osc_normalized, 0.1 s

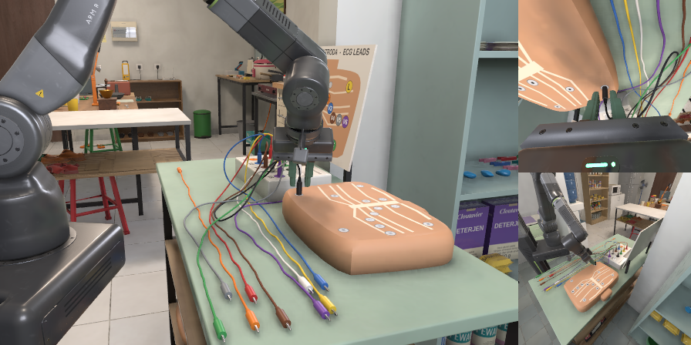R 306 -450 95, 50 3 -87, -4 100 1, 19. Camera -551 -450 342, 96 9 -26, 10 -100 0

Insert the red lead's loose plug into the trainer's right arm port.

[-0.088, 0.018, 0.096, -0.011, 0.107, 0.027, 0.66]
